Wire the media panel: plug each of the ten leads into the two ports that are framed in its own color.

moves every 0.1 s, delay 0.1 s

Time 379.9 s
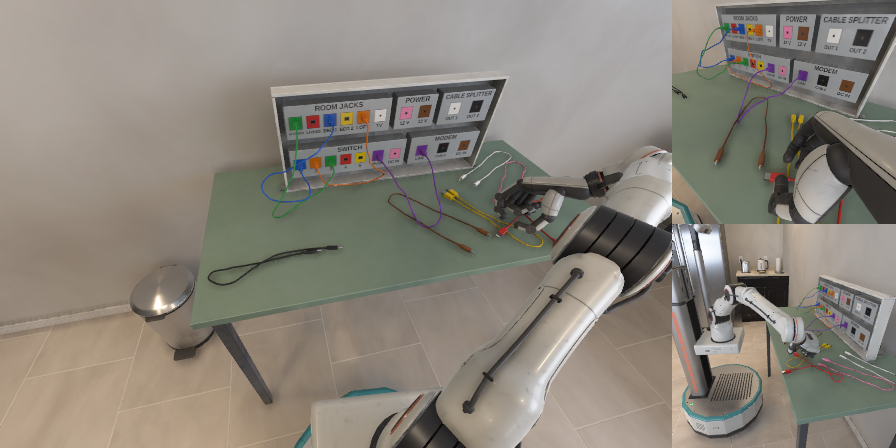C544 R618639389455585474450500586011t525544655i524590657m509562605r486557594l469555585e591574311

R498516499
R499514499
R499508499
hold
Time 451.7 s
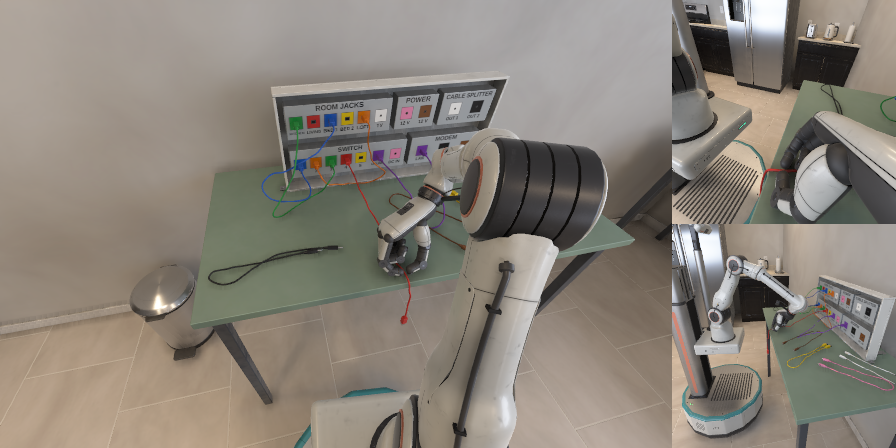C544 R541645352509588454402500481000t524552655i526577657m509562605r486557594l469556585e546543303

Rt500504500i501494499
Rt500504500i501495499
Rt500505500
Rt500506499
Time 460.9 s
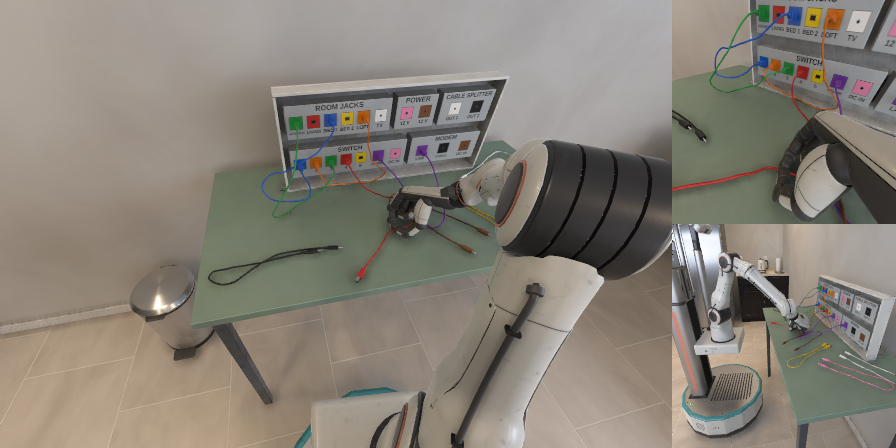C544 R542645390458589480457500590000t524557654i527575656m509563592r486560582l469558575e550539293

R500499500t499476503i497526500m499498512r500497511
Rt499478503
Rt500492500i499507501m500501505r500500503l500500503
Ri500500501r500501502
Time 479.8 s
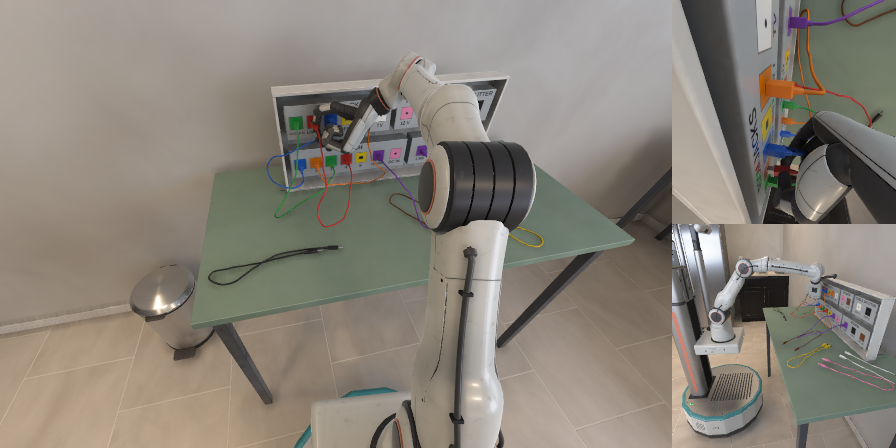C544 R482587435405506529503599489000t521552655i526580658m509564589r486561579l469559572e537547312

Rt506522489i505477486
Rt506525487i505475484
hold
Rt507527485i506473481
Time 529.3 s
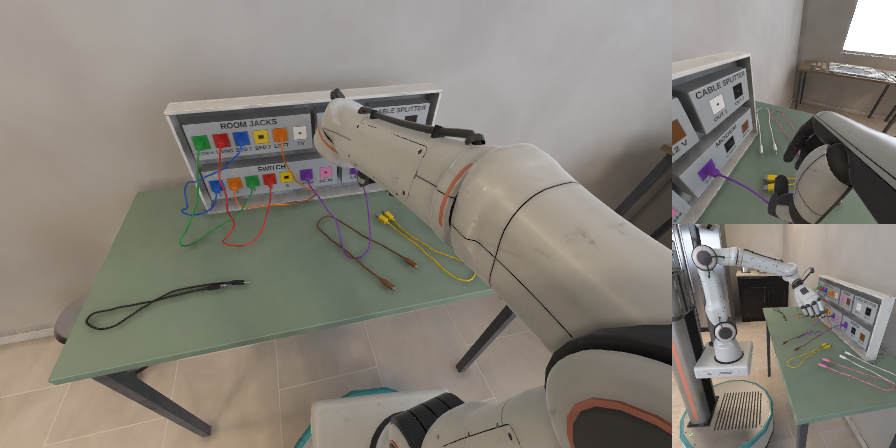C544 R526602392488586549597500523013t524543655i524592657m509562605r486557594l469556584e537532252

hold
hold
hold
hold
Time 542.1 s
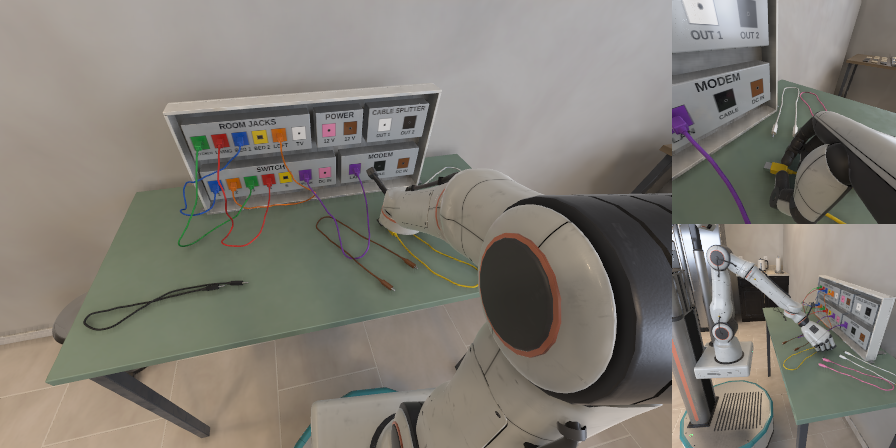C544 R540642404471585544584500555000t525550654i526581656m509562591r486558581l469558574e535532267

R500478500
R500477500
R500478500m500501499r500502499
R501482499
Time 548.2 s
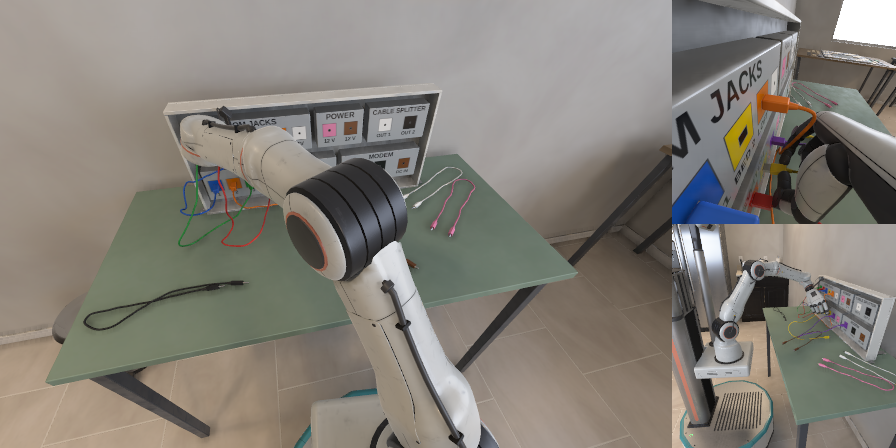C544 R462622413493588546600502510000t522551654i530580658m509564588r485562578l468560571e502548300

Rt506522489i501477486
Rt506526486i502474483
Rt507528485i504472481
R501499500t506524487i504475484m500501499r500501498l500500499
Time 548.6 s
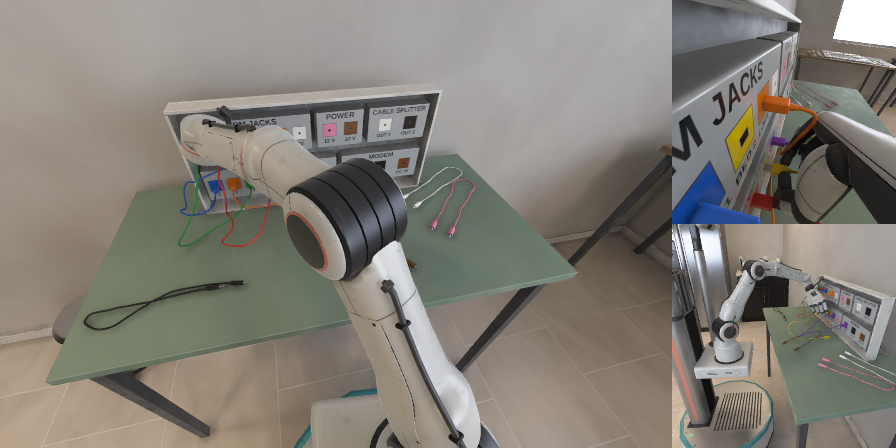C544 R462622414493588547599502510000t521551654i526581658m509564588r486561579l468560572e502548300

Rt506520490i504479487m500501498
Rt506518491i504480488m500500499
Rt506522489i504477486m500500501
Rt505520491i504480488m500500501
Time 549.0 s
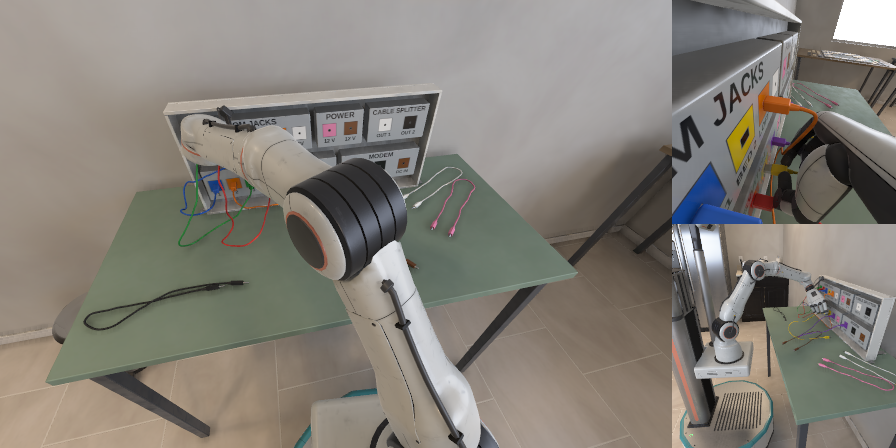C544 R462621414493588547599502510001t521551655i525581658m509565587r486562578l468560571e502548300

Rt505518492i504482489m500500501
Rt505519491i503480488r500500501l501500501
Rt505522489i502477486
Rt505525486i501474483
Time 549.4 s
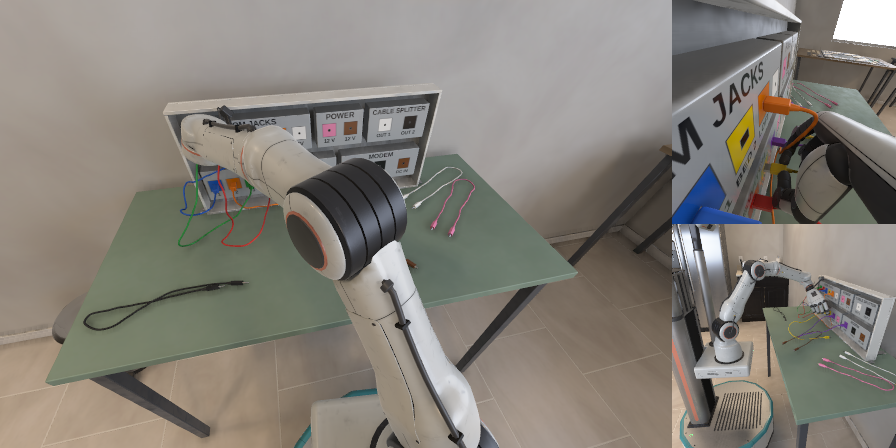C544 R462622414493588547600502509000t523552654i530580658m509565588r486562578l468560571e502548300

R500499499t506526486i502473482
Rt506522488i504476485m500500499r499501499l500500499
Rt506518491i504480488
Rt505517492i503481489r500500499l501500500
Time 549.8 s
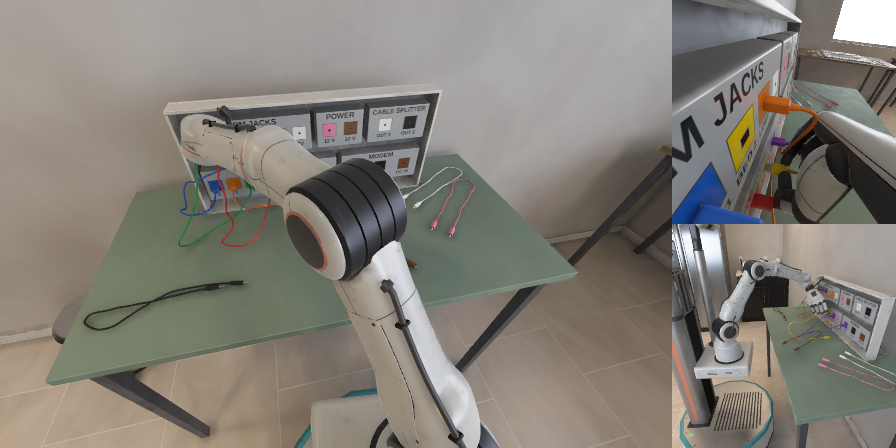C544 R462622414493588547600502510000t521551655i526581658m509565588r486562579l468560571e502548300

Rm500500501
hold
Rt505520490i498479487r500500501
Rt506523487i496477485
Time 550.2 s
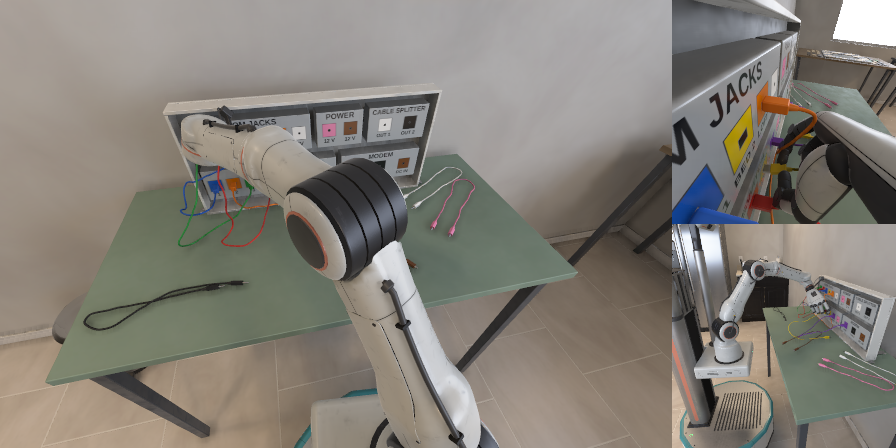C544 R462622414493588546600502510000t521552655i534580658m509565588r486562578l469560571e502548300

Rt507524487i499475484
Rt506520489i502478486m500500499r499500499
Rt506517492i503481489
hold
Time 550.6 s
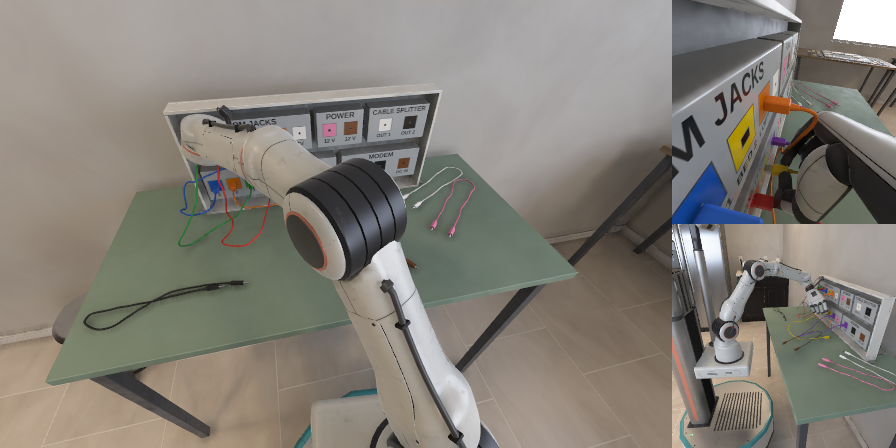C544 R462622414493588546599502510000t520552654i527581659m509565588r486562579l469560572e502548300

Rm500500501
hold
R502499498500502500500
R502498497500503501500
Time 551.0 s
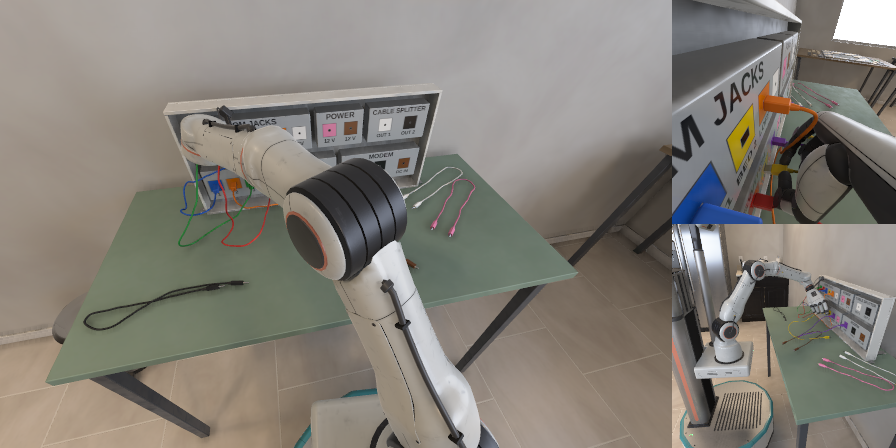C544 R462622414493588546600502509000t521552654i528581659m509565588r485562579l468560571e502548300

R502498499500504501500
R502498500500504501500
hold
R501499499
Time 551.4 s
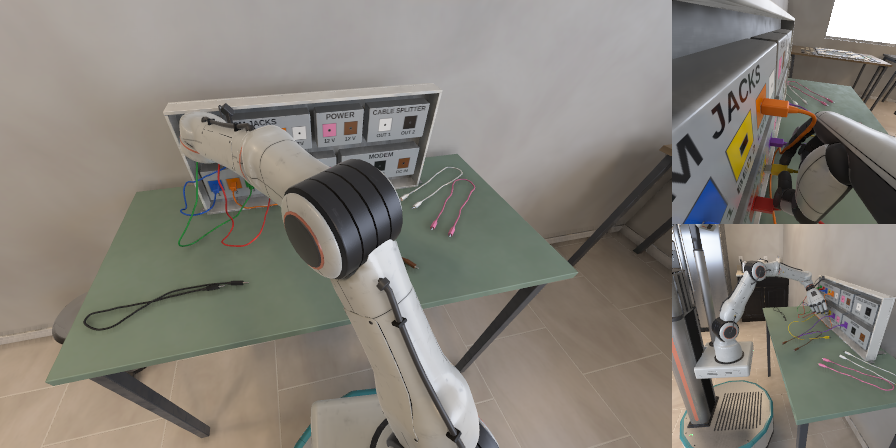C544 R463621413495588547600504504000t521552654i528581659m509565589r485562579l468560571e501549301

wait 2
R501499500
hold
R501499501
hold
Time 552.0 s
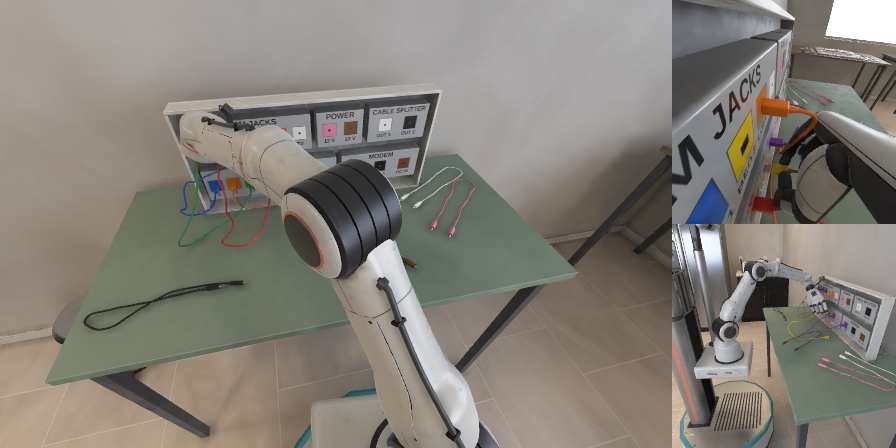C544 R463621414495588547600504504000t521552654i528581659m509565589r485562579l468560571e501549301

R501499501
Rt506520490i502477486r500499500
Rt506519491i502479487
Rt507522489i503476485
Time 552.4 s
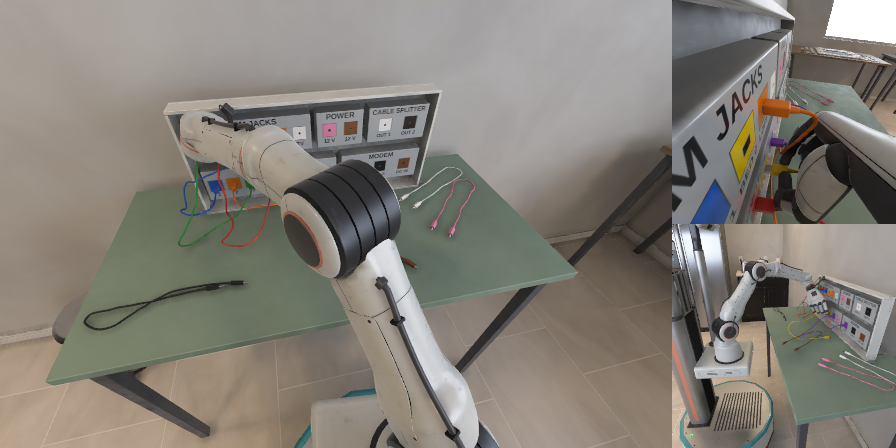C544 R463621414495588547600504504000t520552654i527581659m509565589r485561579l468560571e501549301

Rt508526486i505473482
Rt507522489i505476485m500500499r500501499
Rt507521489i505477486
Rt507522488i505476484
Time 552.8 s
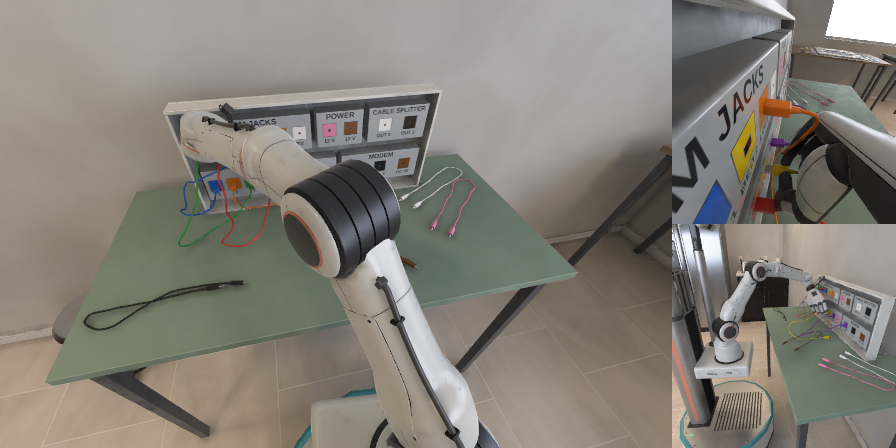C544 R463621414495588547600504504000t520552655i526581659m509565588r485562579l468560571e501550301

Rt508525487i506474483m500500501
R501499498t507523488i505475484
hold
R500498497t507520490i505479487m500500499
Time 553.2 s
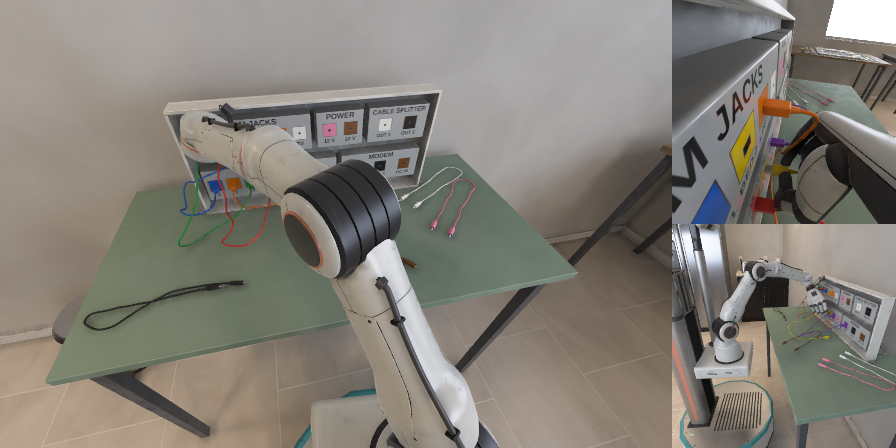C544 R463621414495588547600504504000t520552654i526581659m509565589r486562579l468560571e501549301

R500497498t507517492i504481489m500500499
R500498500
R500499501m500500501
R501499501
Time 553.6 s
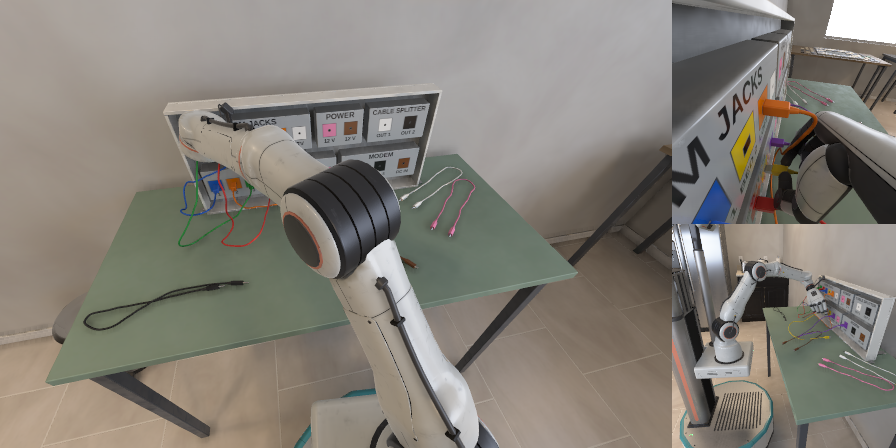C544 R462621414495588547600504504000t520551655i525581659m509565588r486562579l468560571e501550301

R501498501
hold
hold
R501499500
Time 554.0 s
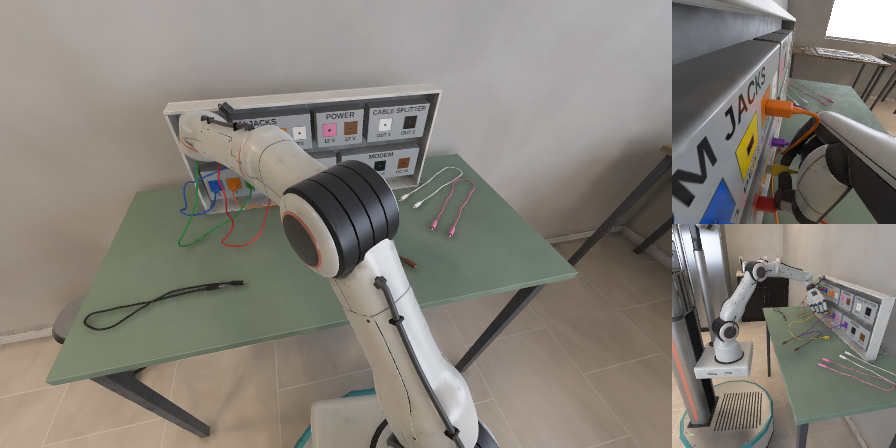C544 R462621414495588547600504504000t520551655i526581659m509565589r486562579l468560571e500550302

R500499501
R500499502
R500500503t507521489i505478486r500500501
Rt507524487i505474483
R500500502t507528485i506471481
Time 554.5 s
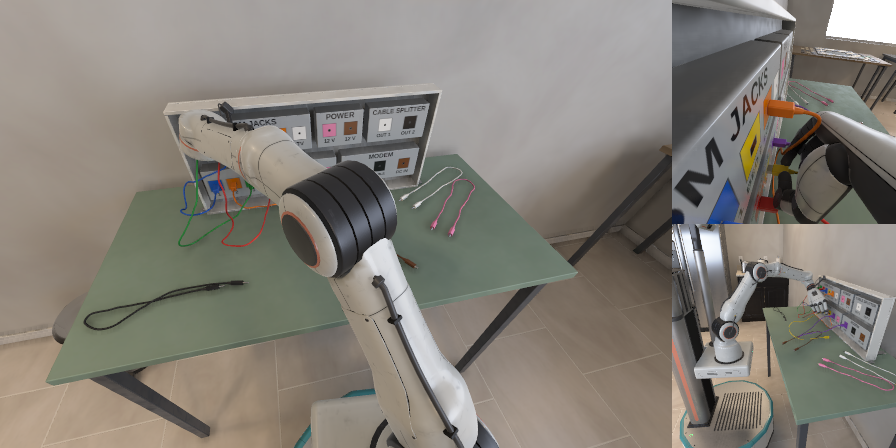C544 R462621415495588547600504504000t521551654i525581659m509565589r486562579l468560572e500550302

R500500502t508531482i507469478
Rt508533480i507466475
Rt509535478i508465473
hold
hold
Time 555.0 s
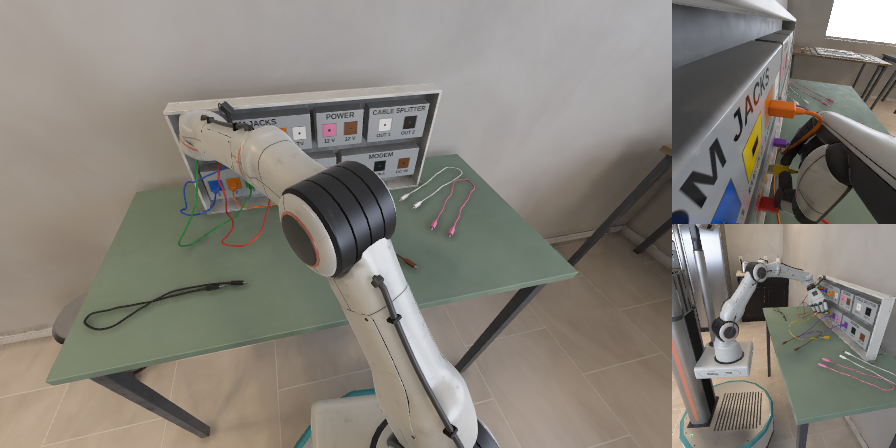C544 R462621415495588547600504504000t520552654i526581659m509565589r486562580l469560572e500550302

hold
R501502501
R501503501500500499500
R502504502500500498500
R501504502
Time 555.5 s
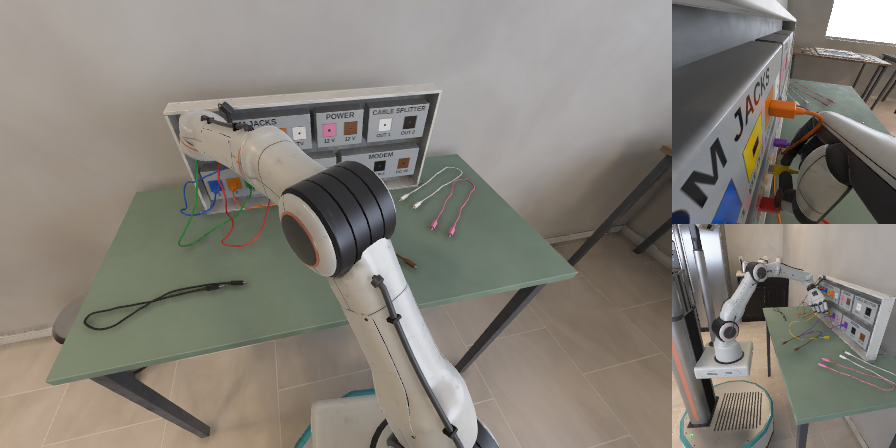C544 R462621416495588547600503504000t520552654i526581659m509565589r486562580l469560572e500551303

R500505502
R498505502499500499500
R498504503499498499500
R499503503499496499500
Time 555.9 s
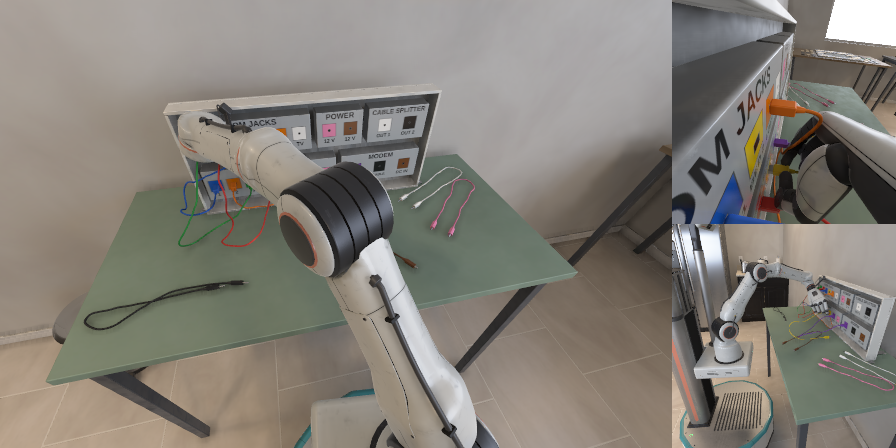C544 R461621416495588547600502505000t519553654i525582659m509565589r486562580l469560572e499551303

R501502503500495500500
R503502504500494501500
R504502504499496501500
R504503504
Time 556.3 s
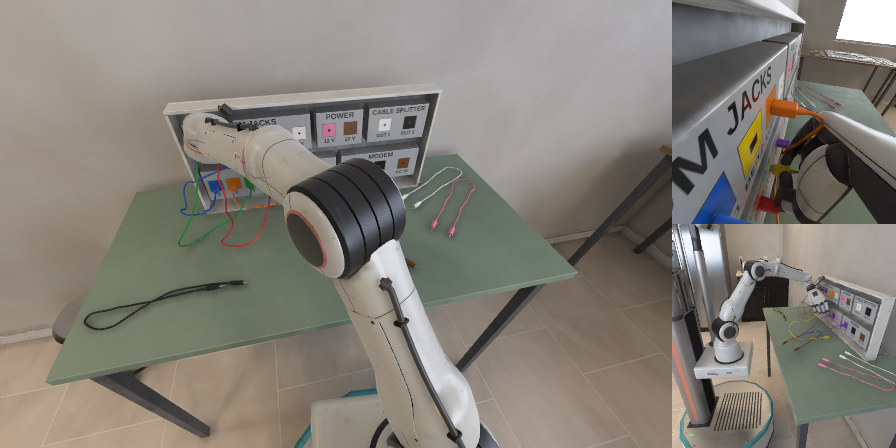C544 R462621417491588547599503512000t519553654i525582658m509565589r486562580l469560572e502548301

R502503503499500501500
R501504503
R499504502
R497503502
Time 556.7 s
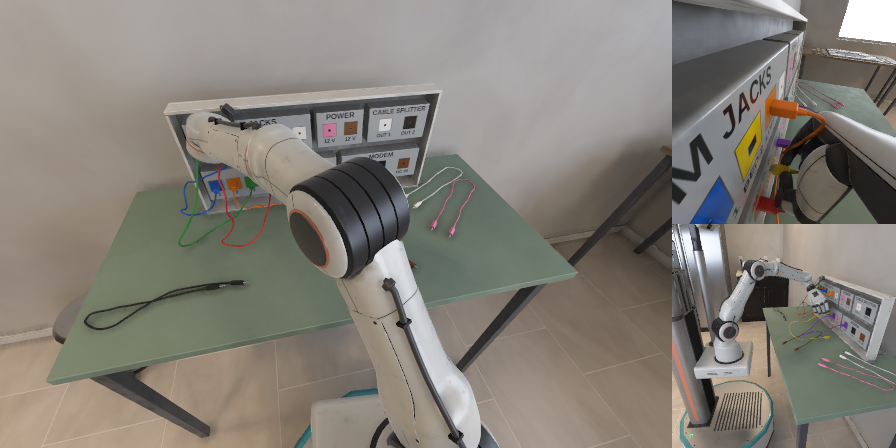C544 R462622417490588547599504512000t519553654i525582659m509565589r486562580l469560572e502548301

R499502501
R501501502
hold
hold
hold
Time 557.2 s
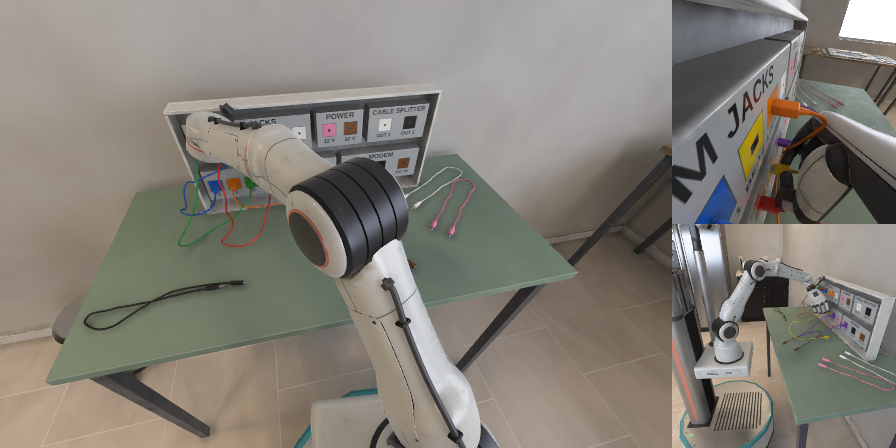C544 R462621417490588547599504513000t519553654i525582659m509565589r486562580l469560572e502548301

R501500500
R501499499t511533480m500499500l500500501
Rt509525486i506472481m500498504r500499502l501498503
R501499499t506508495i502489492m500499508r500495505l501498504
Rt505496500i500502498m500497512r500497508l502495508
Rt505494500i499504498m499498511l501498509
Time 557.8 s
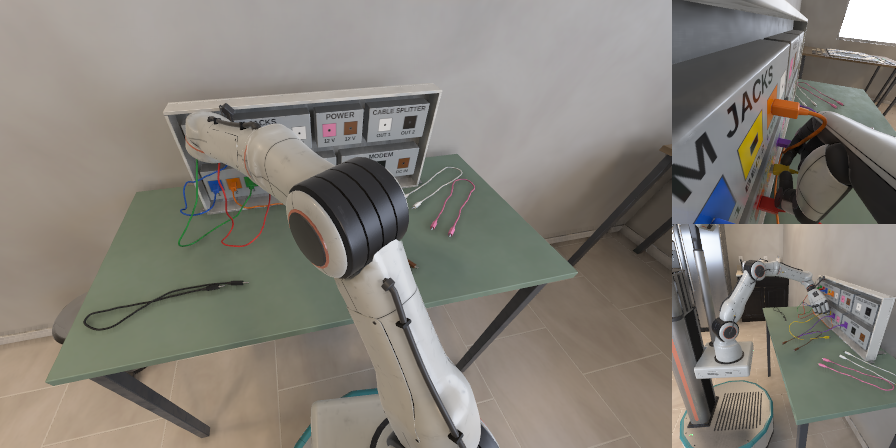C544 R462621416491588546599504513000t520552654i525582658m509563595r486558583l469558575e502548300

Rt506494501i500505499m499500507r500499504l501499507
Rm500500503r500500503l500501504
Rt501499501i500501500m500501503r500500503l501500502
Ri500499500r500500503
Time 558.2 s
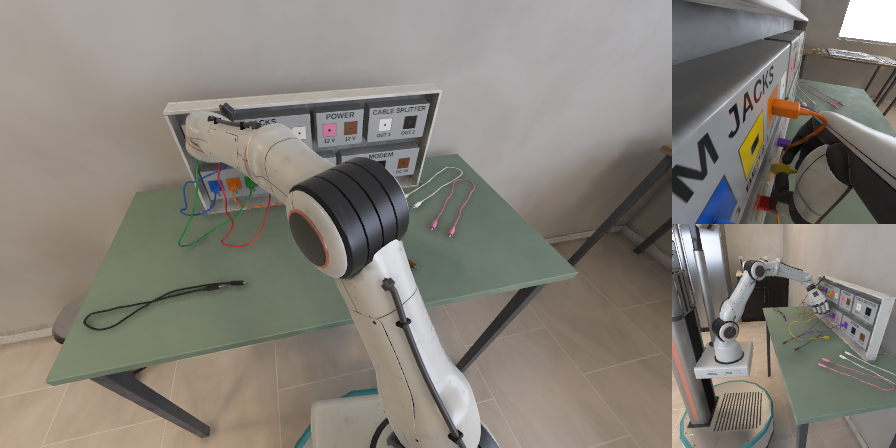C544 R462621416490588546599504512007t526546654i525587656m509561604r486558590l469556583e502548300

R502500496499498503500t499501500r500500503
R503502493499496506500
R503502492499495508500t498500500r500500502
R502501492498495508500t499500500
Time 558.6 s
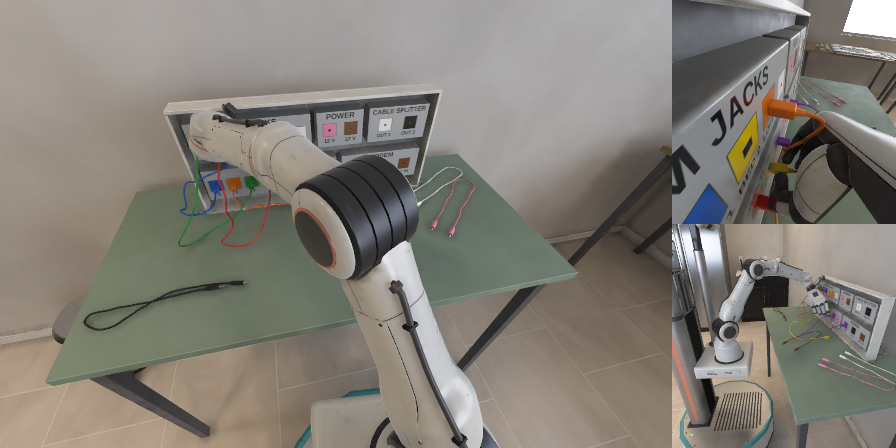C544 R462622415484588545598510516006t525547655i525587657m509562606r486558593l470556584e507545297

R503501493498495508500
R503501494499496507500
hold
R501499497
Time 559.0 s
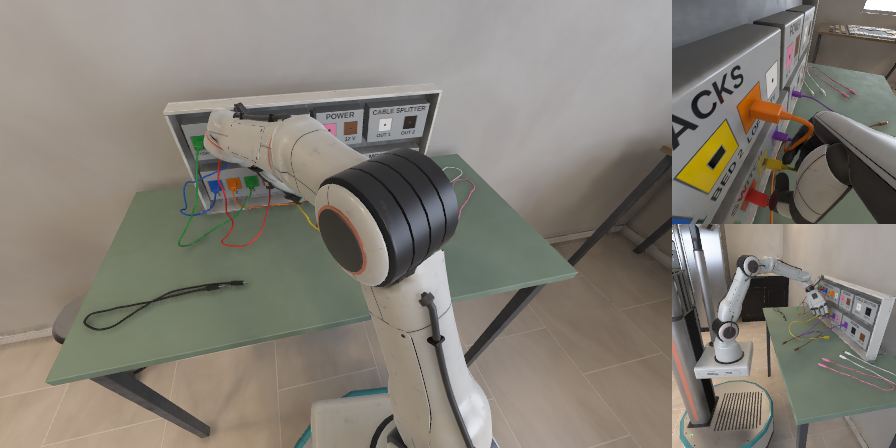C544 R462623412472586542595521522006t524547655i526586657m509562606r486557594l470556584e511541293

Ri499500500
Rt500503500i500497500
Rt500505500i500495500
hold
Rt500504500i501495500
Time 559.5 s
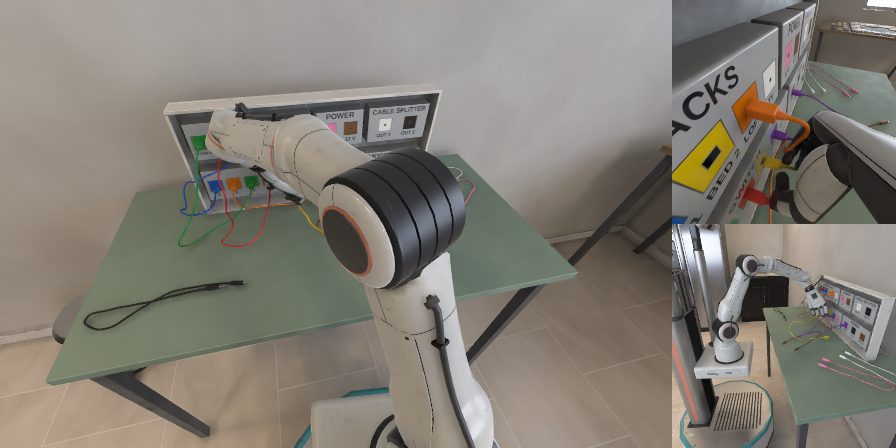C544 R462623412472586542595521522002t524549655i525584657m509562606r486557594l470556584e511541293

Rt500503500i501495500
Rt500503500i500498500
Rt500503500i500501500
Rt501505497i501493497m500500499r500500499
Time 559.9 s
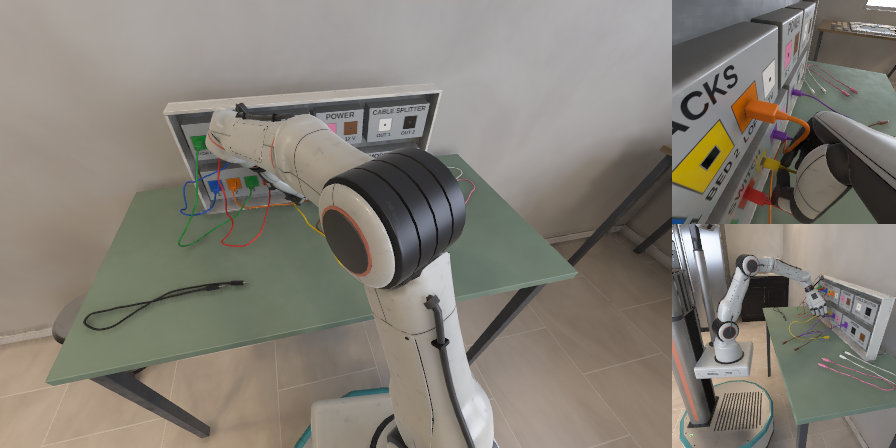C544 R462623412472586542595521522000t524553655i526580657m509562606r486557594l470556584e511541293

Rt503517490i504480489m500500496r500500496l500500497
Rt504528482i506470480m500499495l501500496
Rt504525485i506475484m500500495r500500496l501501496
Rt503523487i505478487m500500495r500500496l501501496
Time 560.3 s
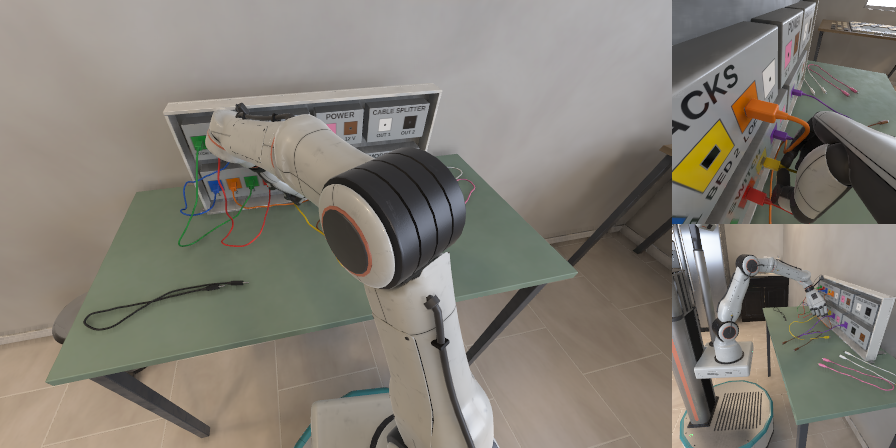C544 R462623412472586542595521522000t525555655i526577656m509561601r486557590l470556581e511541293

R501498501t503526484i505476484m500500495r500500496
R500498503500500500500t504529481i506473481m500500496r500501496l500501497
R500499506t505532479i507470478m500500496r500501496l500501497
R500499508t505534478i507469477m500500496r500501496l500501497
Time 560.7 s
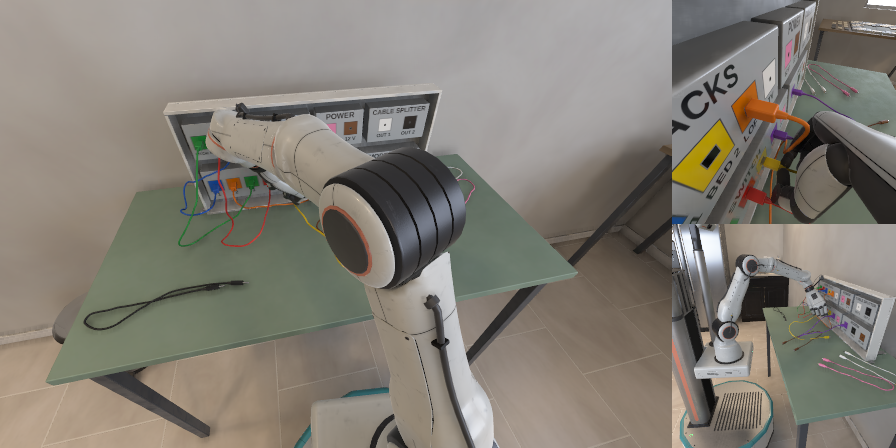C544 R462623412471586541595521522000t525555655i526577656m509562596r486558585l470557577e511542294

R499498510m500500496r499501496l500501497
R497497511m500501496l500501497
R496496511t506534477r499502498
R498496511
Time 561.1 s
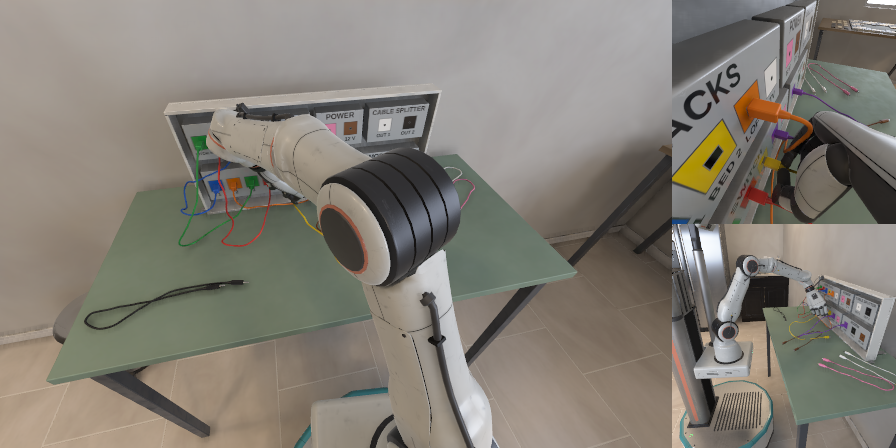C544 R461623414471586542595521521000t524555655i526577656m509562590r486559581l469559573e510542295

R501495511i508468477m500502499r500502498l500501499
R503497512
R503498512
R501499511
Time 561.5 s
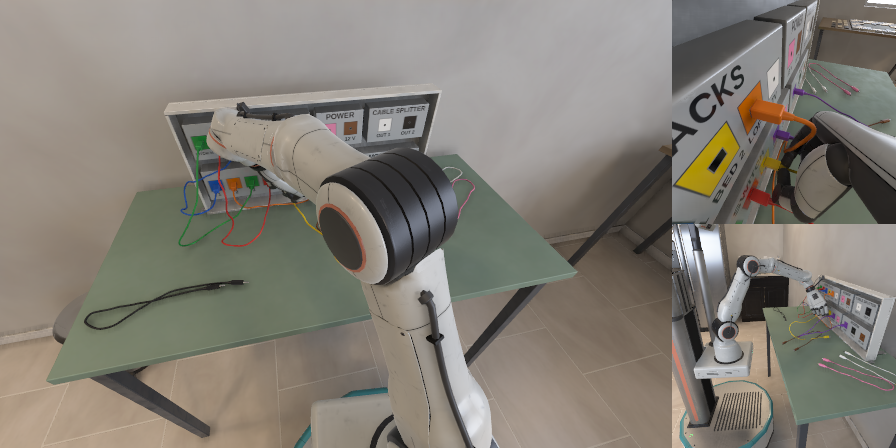C544 R461623414471586542595522522000t524555655i526577656m509564589r486561579l469560572e511542295

R498500510
R496498510
R496497510
R498497511
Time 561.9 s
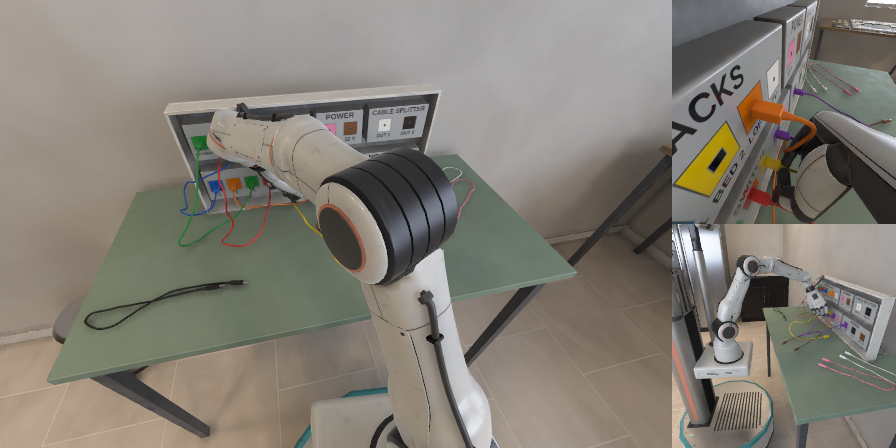C544 R461623414471586542595522521000t524556655i526578656m509564589r486561579l469560572e510542295

R500497511
hold
hold
R501498503
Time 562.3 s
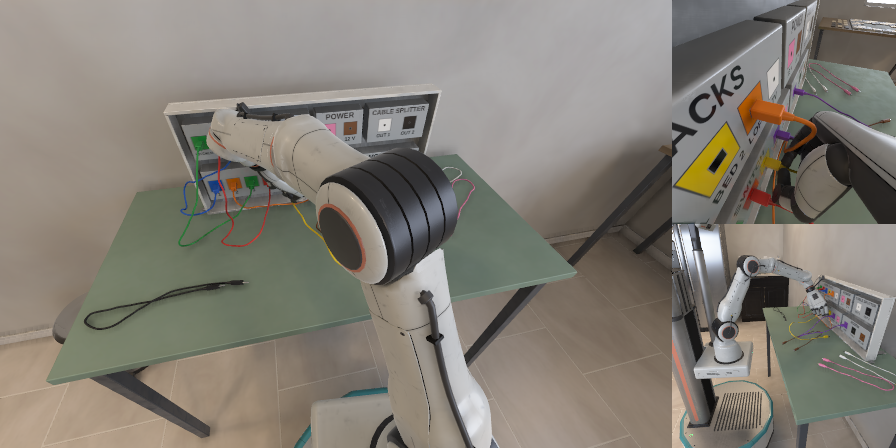C544 R461623414471586542595522521000t524556655i526578656m509564589r486561579l469560572e510542295

R501499497t506533477i507468477
R501499496t504524484i505477485m500500503r500499502l501499502
Rt501506494i501495495m500498509r500497509l501497507
Rt500493500i499508500m500496512r500498508l502495509
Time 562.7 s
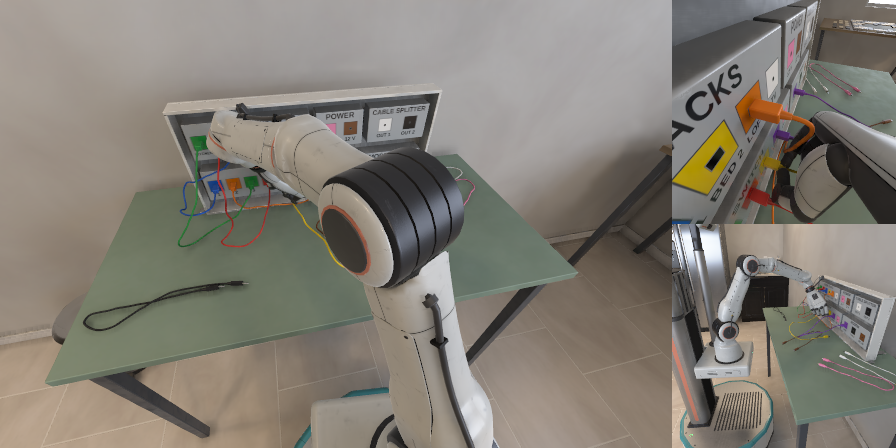C544 R461623413471586542595521523000t525555655i526577656m509564591r486560581l469559573e511542293

Rt499491500i498511501m499498511r500499505l501497509
Rt499490500i499511501m499500507r500500503
Rt499495500i499508501m500500503r500500503l500501504
Rt500499500m500501503
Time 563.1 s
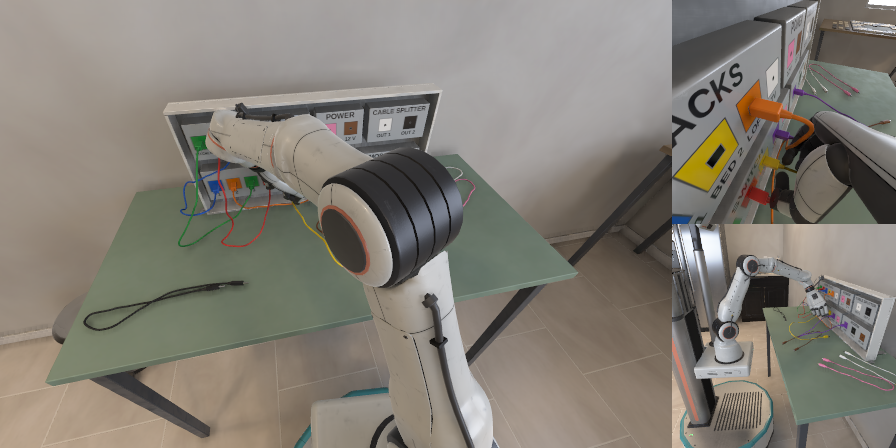C544 R461623412471586542595521522007t524546655i525587656m509561603r486558589l470555583e511542294

R503498498t500499500i499505501r500500503
R505493491t500497500i498507501r500500503
R508488482
R510485471t500498500r500499502
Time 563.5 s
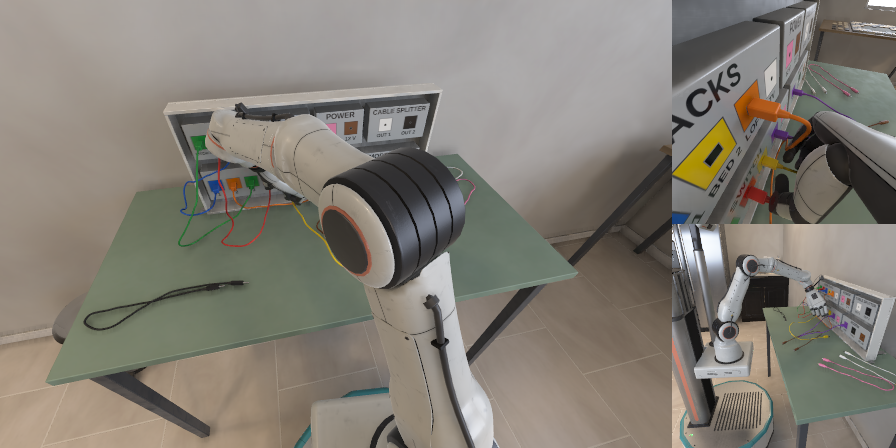C544 R462622410472586541595521522012t524544655i524593657m509562606r486558593l469556585e513540290

R511484462i500500499
R514483457i500496499
R518483456500500498500
R527481463501500495500i500496500
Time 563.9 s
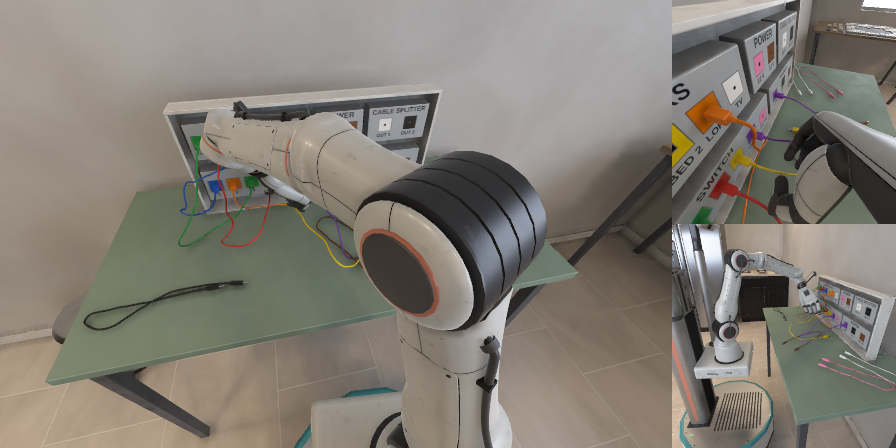C544 R467616396471586542595521522015t524542655i524594656m509562606r486557594l470556585e520535280

R536479474502501493500i500498500
R539479483502501492500
R537481488502501492500
R532484491502500493500
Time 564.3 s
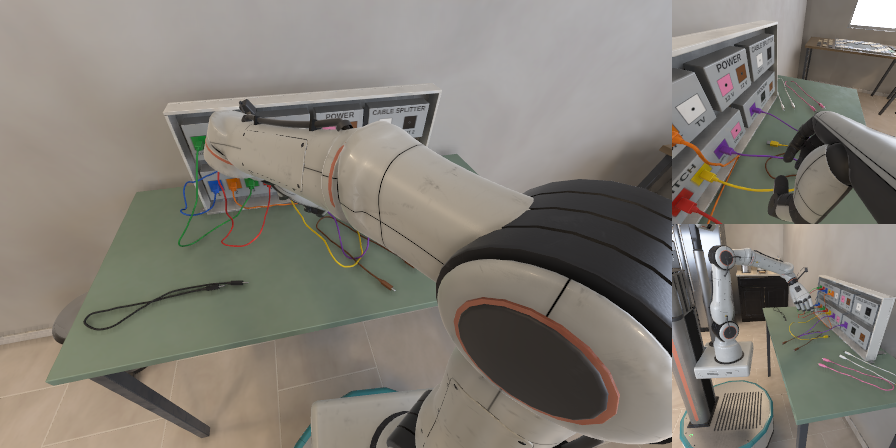C544 R483606384480587546597510523013t524543655i524591657m509562606r486557594l470556585e533532265

R528487492502500493500
R522489494501501494500
R517491496501501496500
R510495498
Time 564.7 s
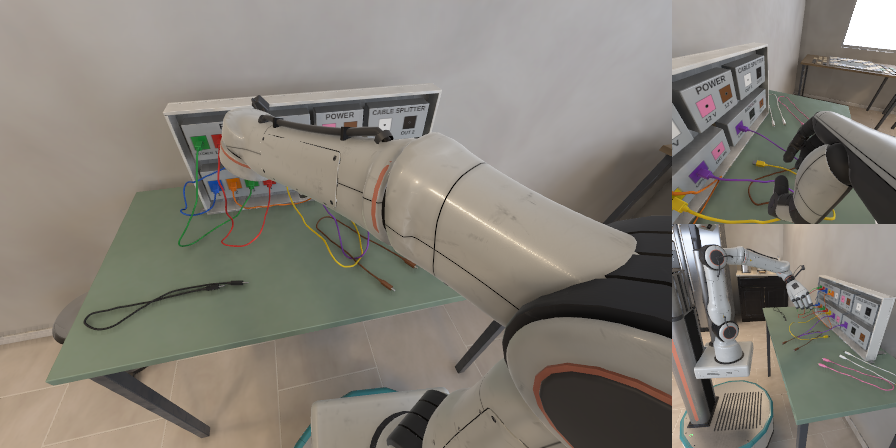C544 R493602381486587548597502523013t524543655i524591657m509562606r486557594l470556585e537532260

R504498499500501499500
hold
hold
hold
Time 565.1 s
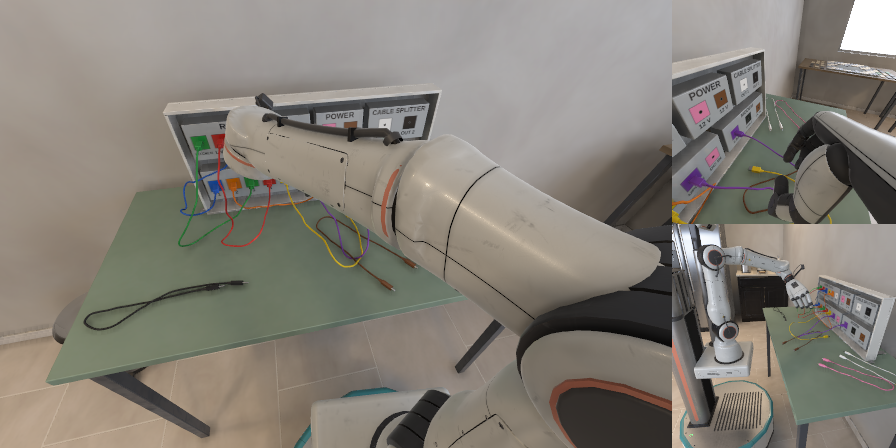C544 R495600381488587548597500523013t524543655i524591657m509562606r486557594l470556585e537532259

hold
R507507509500498500500
R514516518500495500500
R519522525500493500500
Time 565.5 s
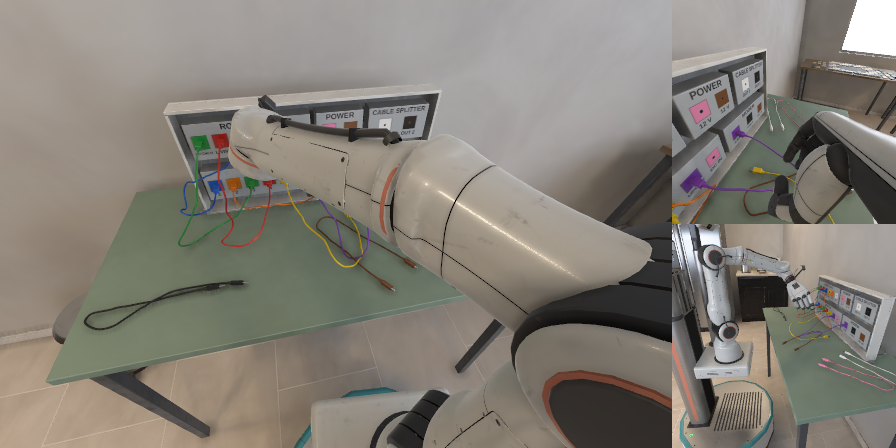C544 R498604385487587548597500526013t524543655i524591657m509562606r486557594l470556585e537532260

R521523528501492500500
R522526528501492500500
R520528526501493500500
R514528518501496500500
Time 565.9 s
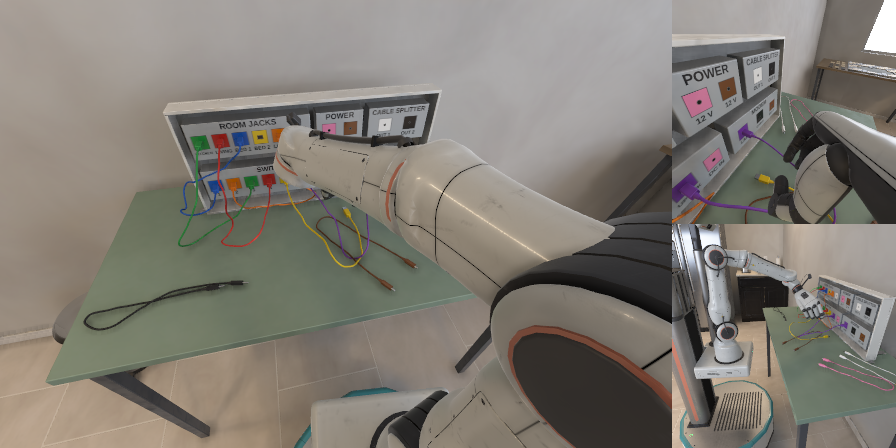C544 R506615397481587546593500537013t524543655i524591657m509562606r486557594l470556585e535532263

R508528509501498500500
R504526503
R502521500
R501512500
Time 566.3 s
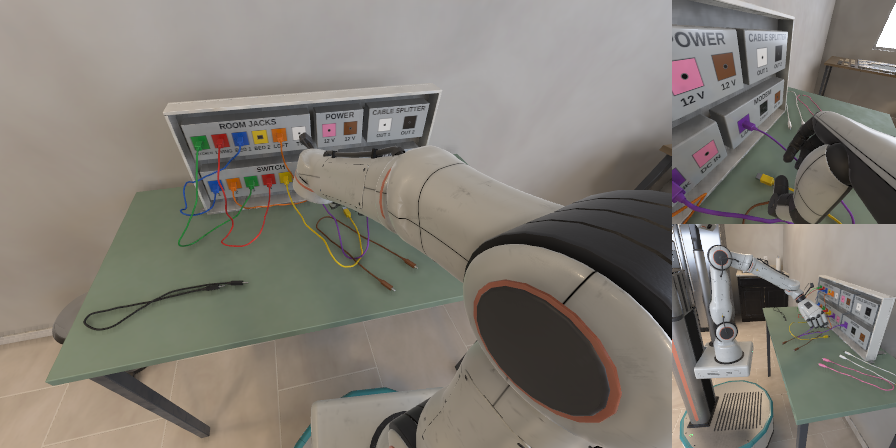C544 R508627399480587546592500539013t524543655i524591657m509562606r486557594l470556585e533532267

hold
hold
hold
R500506505
R500514512
